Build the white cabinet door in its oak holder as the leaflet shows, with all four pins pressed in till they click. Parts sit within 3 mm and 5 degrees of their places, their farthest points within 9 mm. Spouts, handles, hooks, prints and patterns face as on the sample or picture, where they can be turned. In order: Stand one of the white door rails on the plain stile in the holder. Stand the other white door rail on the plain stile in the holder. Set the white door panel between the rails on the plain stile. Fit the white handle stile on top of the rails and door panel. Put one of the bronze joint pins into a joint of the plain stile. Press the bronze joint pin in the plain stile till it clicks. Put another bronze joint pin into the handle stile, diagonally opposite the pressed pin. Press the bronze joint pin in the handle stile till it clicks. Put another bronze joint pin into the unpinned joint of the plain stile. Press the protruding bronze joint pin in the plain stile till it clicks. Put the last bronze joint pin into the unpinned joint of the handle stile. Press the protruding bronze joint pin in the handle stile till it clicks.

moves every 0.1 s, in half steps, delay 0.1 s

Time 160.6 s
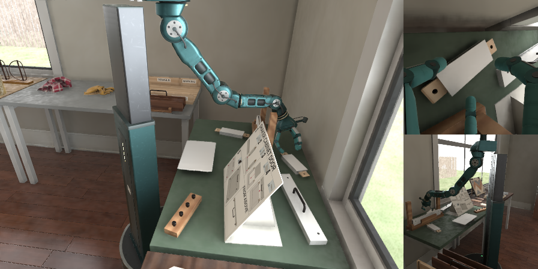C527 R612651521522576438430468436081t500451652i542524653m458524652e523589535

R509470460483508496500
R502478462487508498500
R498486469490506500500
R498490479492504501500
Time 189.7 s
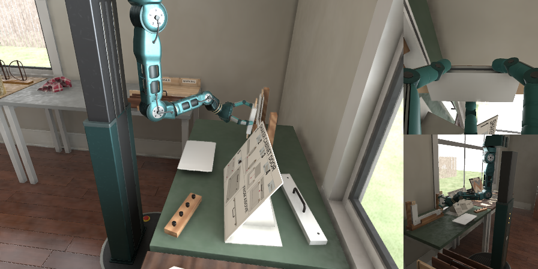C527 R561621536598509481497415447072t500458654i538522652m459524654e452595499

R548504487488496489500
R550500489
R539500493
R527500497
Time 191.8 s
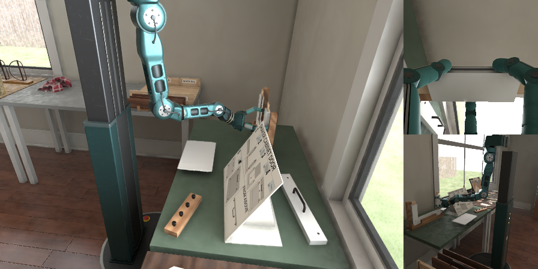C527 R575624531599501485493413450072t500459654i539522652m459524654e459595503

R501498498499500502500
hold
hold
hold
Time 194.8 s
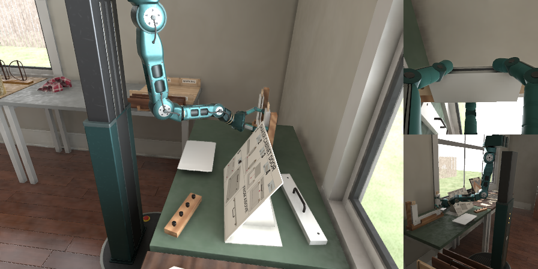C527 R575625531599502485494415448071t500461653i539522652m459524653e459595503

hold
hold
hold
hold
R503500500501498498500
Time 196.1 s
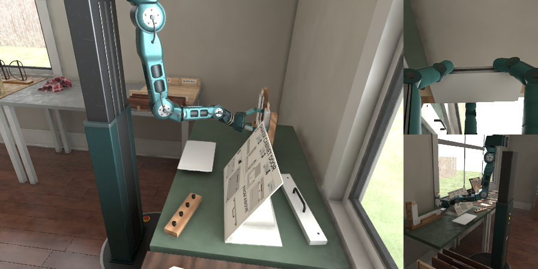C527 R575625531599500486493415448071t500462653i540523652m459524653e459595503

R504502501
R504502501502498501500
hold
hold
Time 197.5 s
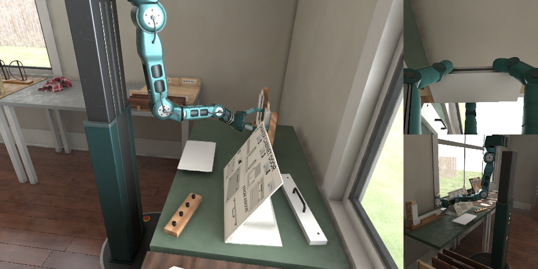C527 R575625532599500487493416447071t500461653i539523652m459524653e459595502

R505508503
R503510502
R503514502
R504516501
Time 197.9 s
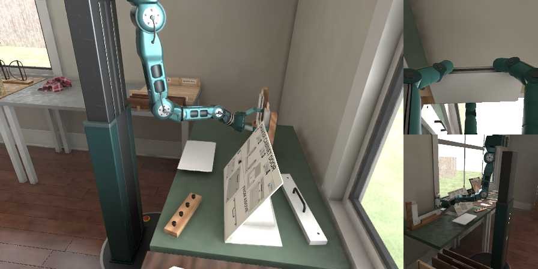C527 R575625532599499487492415447071t500462653i540523652m459524653e459595503

R503502502
hold
hold
hold
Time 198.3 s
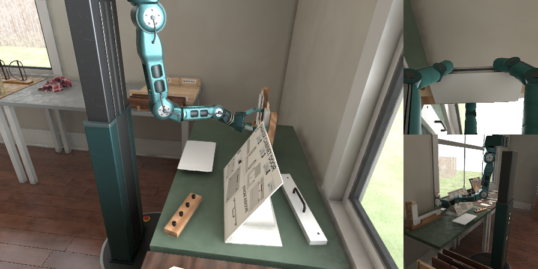C527 R575625532599500487493415447072t500462653i540523652m459524653e459595503

hold
hold
R503500502
R503496502
R502494501
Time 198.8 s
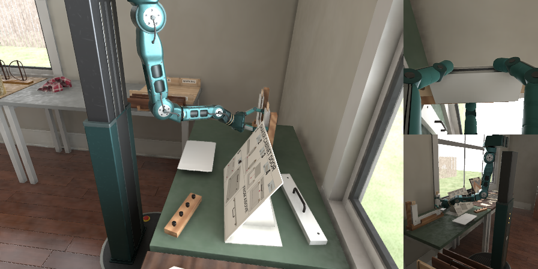C527 R575625532599500487493415447072t500462653i540523652m459524653e459595503

R500494500
R499498502
R499502502
R500506500
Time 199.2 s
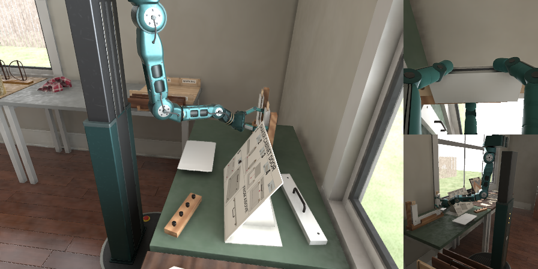C527 R575625532599500488493416447071t500461653i539523652m459524653e459595502

R500510500
R500510500
R500514500
R501518498
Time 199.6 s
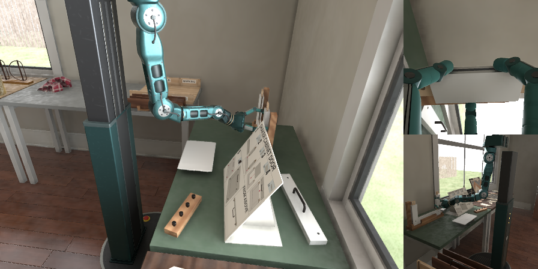C527 R575625532599499488493416447072t500462653i540523652m459524653e459595503

R501522498
R502500501499500502500
R500494500
Ri499499499
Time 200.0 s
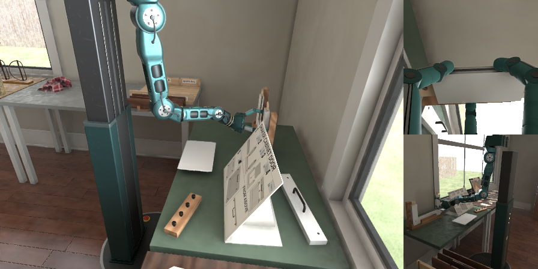C527 R575626532599499488493416447071t500462653i540523652m459524653e459595503

hold
hold
hold
R501494498500500503500t500503499
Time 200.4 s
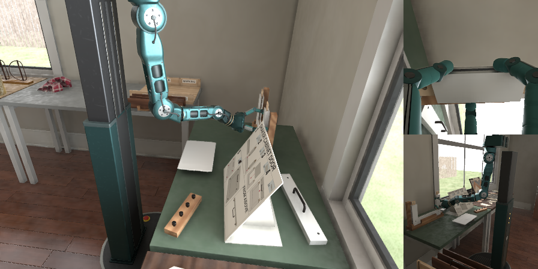C527 R575626532599499488493415447071t500462653i539523651m459524653e459595502

R501488498
R498488499500500500500
R497492498
R497496498
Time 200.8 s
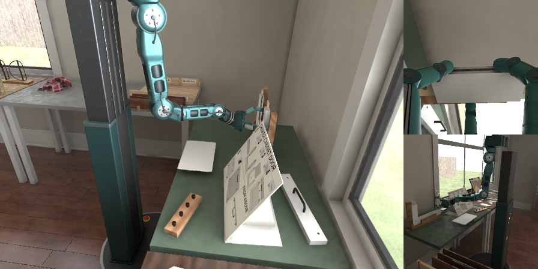C527 R575624532599500488494416447071t500462653i540523651m459524653e458595502

hold
hold
hold
R499504502
R496510502
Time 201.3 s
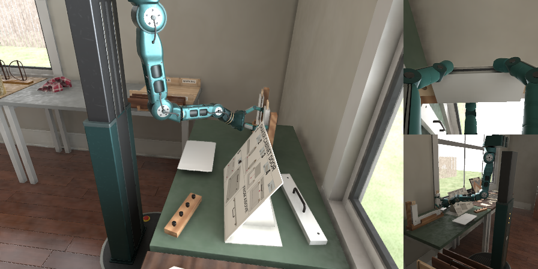C527 R575623532599500488494415447071t500462653i540523651m459524653e458595502

R498510503
R499508502
hold
hold
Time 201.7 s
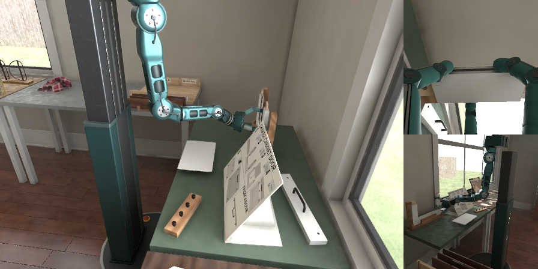C527 R575625532599500488494415447071t500462653i540523651m459524653e458595502

hold
R501502498
R501504498
R501508498
R498508499
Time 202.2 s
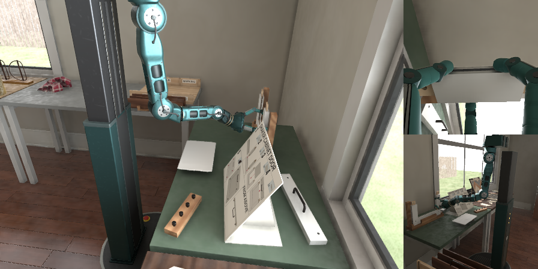C527 R575626532599500488494415447071t500462653i540523651m459524653e458595502

R498510499
R498512499
R501514498
R501516498
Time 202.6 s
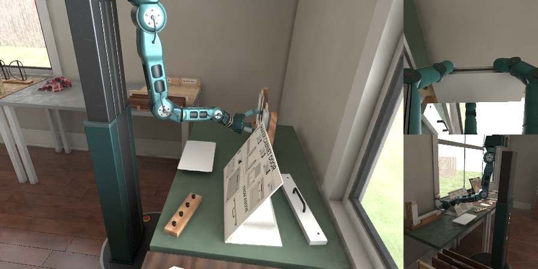C527 R575628532599499488493415447071t500462653i540523651m459524653e459595503

R501516498
R498516499
R498516499
R500518500
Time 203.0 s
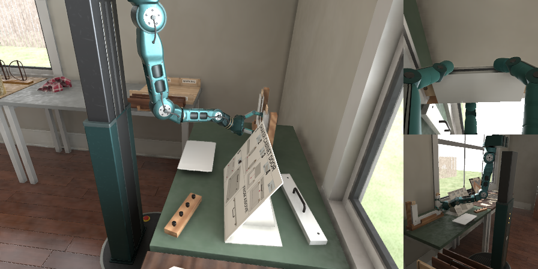C527 R575630532599500488493415447071t500462653i540523651m459524653e460595503

R500518500
R498518499
R498516499
R500516497
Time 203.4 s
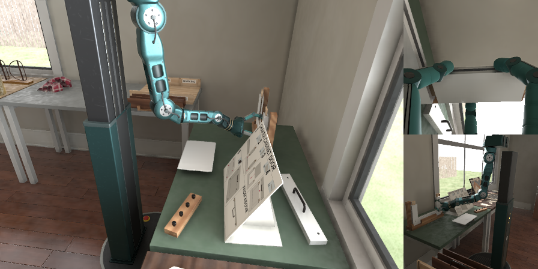C527 R575632532599499488493415447071t500463653i540523651m459524653e461595503

R498518499
R500518500
R500518500
R498518499
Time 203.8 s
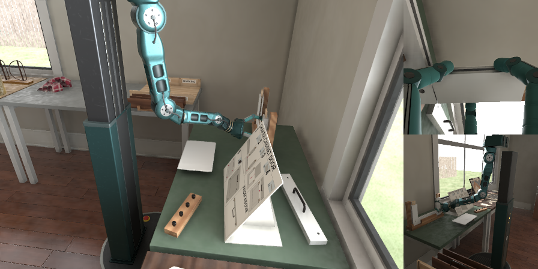C527 R575635532599499488493415447071t500463653i540523651m458524653e462594504

R498522499
R498524499i498499499
hold
hold
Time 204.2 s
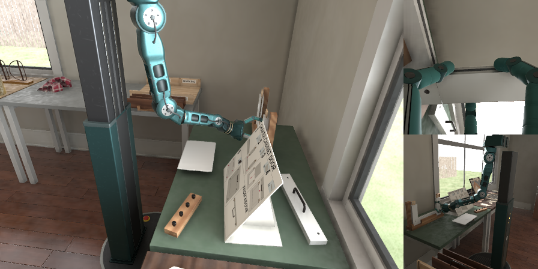C527 R575637532599499488493416447071t500464652i541523651m458524653e463594504

Ri499499499
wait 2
R498506499
R498500499
R498500499
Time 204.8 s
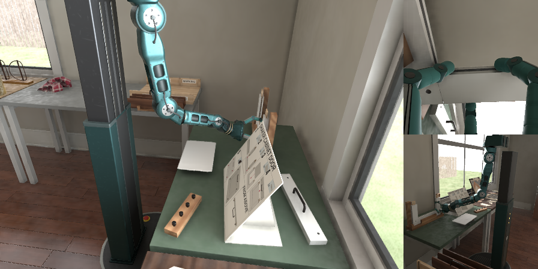C527 R575637532599499488493416447071t500464652i541524650m458524653e463594504

hold
hold
Rt500484500i515509500m487507500
Rt500481500m484509500
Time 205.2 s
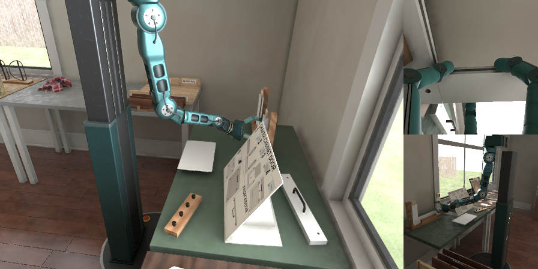C527 R575637532599500488494416447072t500463653i541524650m458524653e462594504

Rt500481499i516509499m484509499
Rt500482498i507504499m492504499
Rt500484498i501500500m501499500
Rt500487499i497498500m504497500
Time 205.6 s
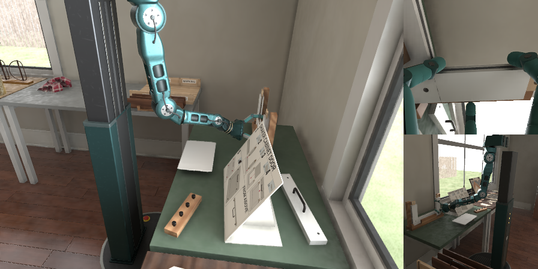C527 R575636532599499488493416447105t500449651i557533650m443533653e462594504

Rt500490501i496498501
Rt500494502m503498500
hold
hold
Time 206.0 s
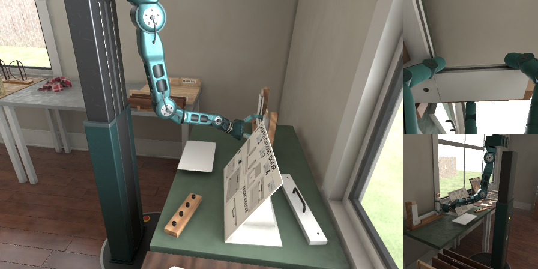C527 R575636532599500488493416447098t500451652i554531651m448530653e462595504

Rt500492501
Rt500492501
R501506498t500502500i495497502m501499499
R494500498t500507500i490494502m506497500
R486494500t500512499i487493501m509495499
R474478501t500512500i489494501m510494500
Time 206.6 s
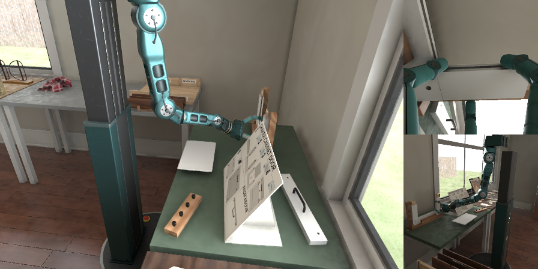C527 R574636532599500488494416447087t500455653i547527652m451528653e461595504

R462472502t500505500i490494500m510494500
R452470505499500502500t500497500i490494500m510494500
R444474507498500503500t500494500i489494500m510494500
R431486505494500508500i489494500m511494500
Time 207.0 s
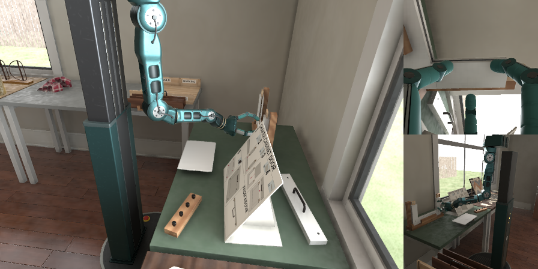C527 R565631533599501488495415447064t500460653i534520653m464521653e453595500

R418498501491498513500i495497500m511494500
R407508496488498516500i495497500m505497500
R400514493486500520500t500501500i499500500
R397516490485498521500t500512497i487493495m511494495
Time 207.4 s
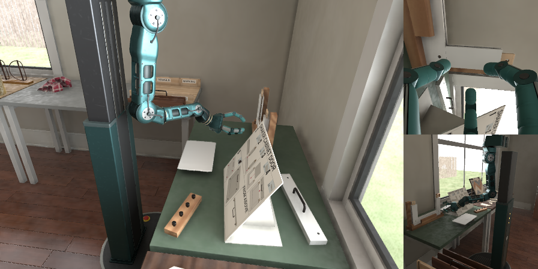C527 R546631533599512489505412454052t500458653i526515653m474515653e442594491

R398514492485496524500t500503500i499499500m502499500
R399514490485496524500t500505500
R399514490484496526500t500503501
R399516487486494527500
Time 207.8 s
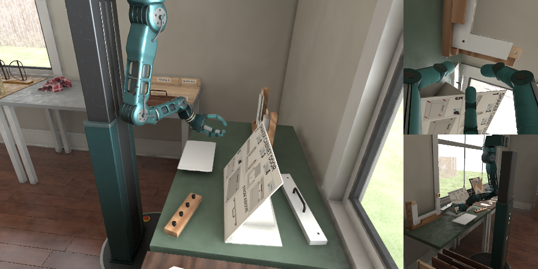C527 R524634531596527489522409464043t500465652i523513652m477513652e438591478

R398518484486492527500t500504500
R399518480484492526500t500505500
R403518478483490527500t500508498i489494496m510494496
R409516480484490526500t500501500i500500499m499500500
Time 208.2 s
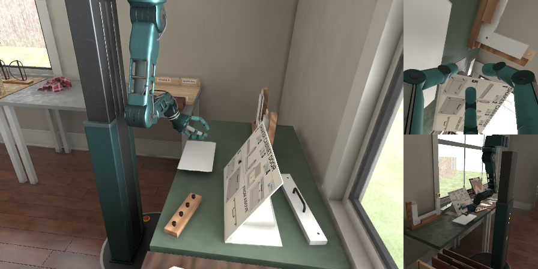C527 R499639527588546491544413478036t500472652i522513652m478513652e449587463

R415512482485492524500t500500501i502501501
R426510484488492524500i505503502
R436510484489494522500
R450520487490496517500
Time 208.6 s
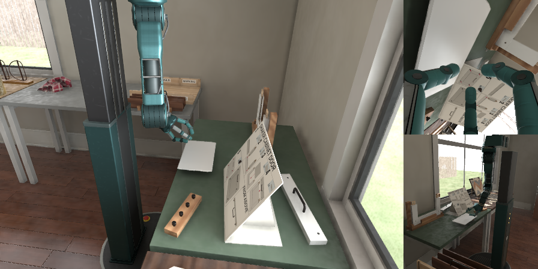C527 R484641523581558492557419488039t500472653i524514652m476514652e459586462

R466532493492496511500
R481540496
R492540497499500504500
R497532500500500503500
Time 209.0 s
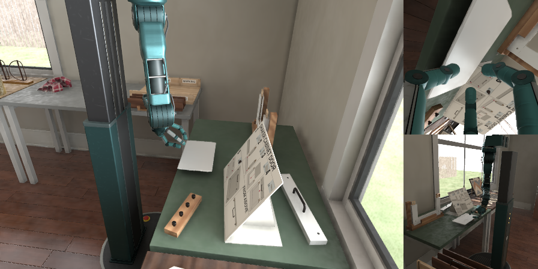C527 R478649521577563491563422493039t500472653i524514652m476514652e464586464

R499522502
hold
R500502500
hold
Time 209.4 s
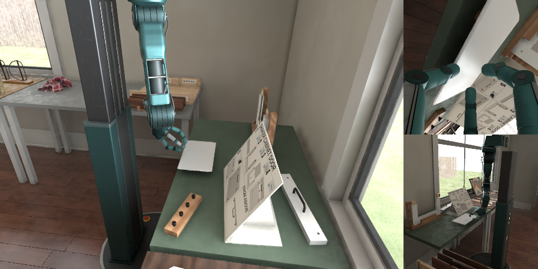C527 R478651521577563491563423492039t500472653i524514652m475514652e464587464

hold
R500516500
R503532500
R507538500
R513534499
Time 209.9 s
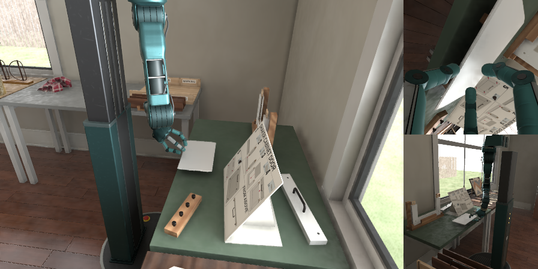C527 R479657521577563491563423493039t500472653i524514652m475514652e463587465

R522524496500500500500
R528514495
R530506496
R527502497
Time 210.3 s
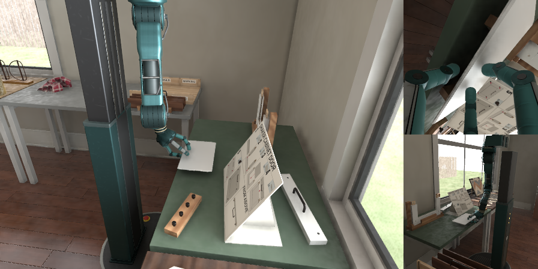C527 R483660521577563490563423492039t500472653i524514652m475514652e458587464

hold
hold
hold
Rt500505502i496498501m504498501
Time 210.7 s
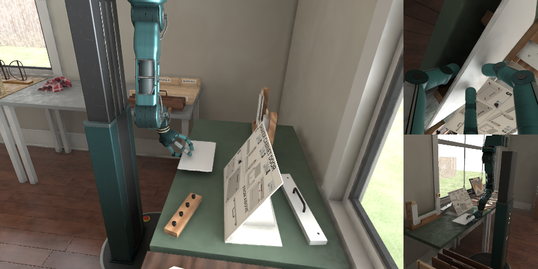C527 R486661520577563491563423493039t500472653i524514652m475514652e453587463

hold
Rt500505501i496498501m504498501
Rt500508500i495497500m505497500
R501500498t500508499i495497500m506497499
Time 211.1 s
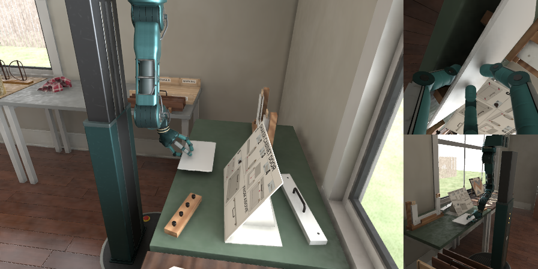C527 R486660520577563491563423492031t500477655i521512654m479512654e453587463

Rt500508500m506496499
Rt500509499i494496499m506496499
Rt500510498
hold
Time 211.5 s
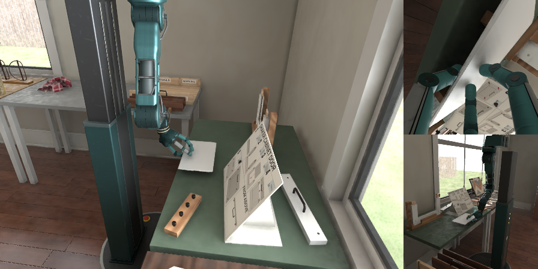C527 R486660520577563491562422493028t500479657i520512655m481511654e453587463

Rt500511496i496498499m504497499
Ri498498499m502498499
hold
hold
R500496500
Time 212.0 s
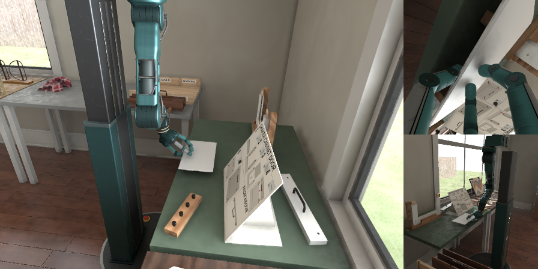C527 R486660520578562490562422493026t500480657i519511655m482511654e454587463

R500490500
R502486501
R502484501m503498499
R502482501t500506498i497498499m503498499
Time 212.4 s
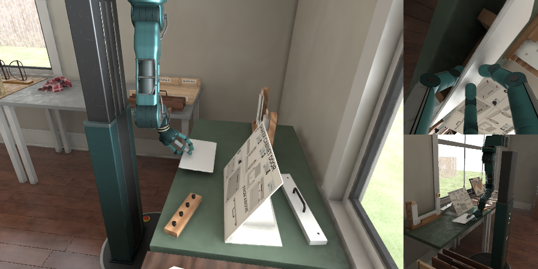C527 R486658520577563491562422492023t500484655i519511655m482510654e453586462

R502480501i498497499m502498499
R503478500t500505499i497497499m501498499
R504476498t500505499i497496499m503499499
R504474498
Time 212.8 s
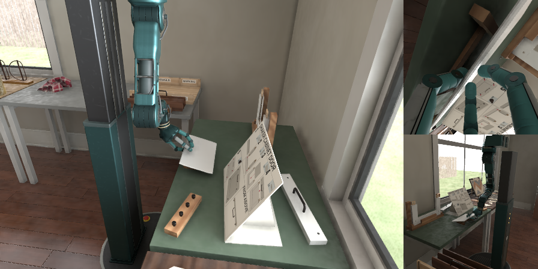C527 R487654520577563491563423492018t500487654i518510655m484509653e452586461

R506470499
R509466501
R512464501
R514460498
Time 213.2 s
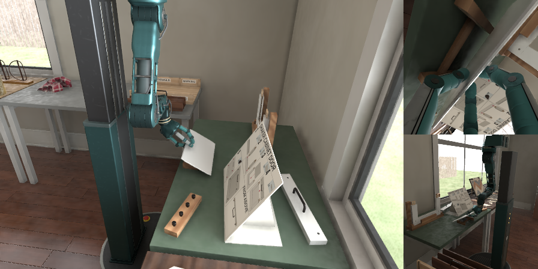C527 R488647520577564491563423492015t500489655i516509654m486508653e448585459

R517458497
R518458498
R521460498
R521462498t500506498i497498499m502499499
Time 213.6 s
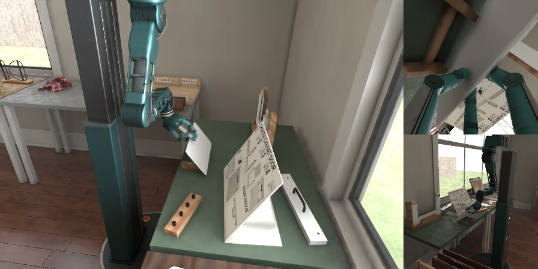C527 R491639520576564491563423493015t500488655i516509654m486508653e444585460

R518468498t500507498i496498499m503498499
R516474499t500508498i496498499
R514478498i496497499m504498498
R511484498i495497499
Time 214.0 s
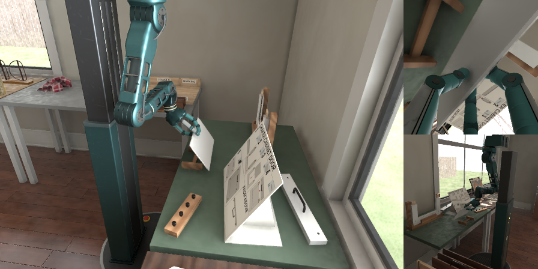C527 R495632519576564491563423493014t500489655i516509655m485508653e438585462

R507488500
R504494501
hold
hold
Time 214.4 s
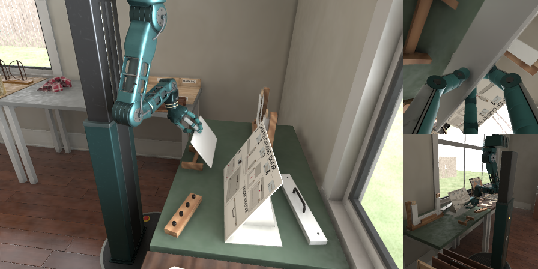C527 R497629519577564491563423493014t500489656i515509655m486508653e436585464

hold
R500488500
R502474501i495497498
R504464505498498499500m504498498
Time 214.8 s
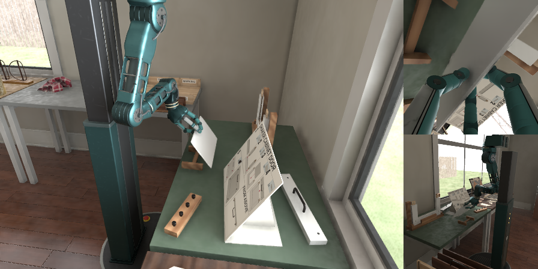C527 R497628519577564491563423493014t500489656i515509655m486508653e436586464

R508462513497496498500
R518466533498488496500i495497499
R529468552501480496500
R541466571501474491500
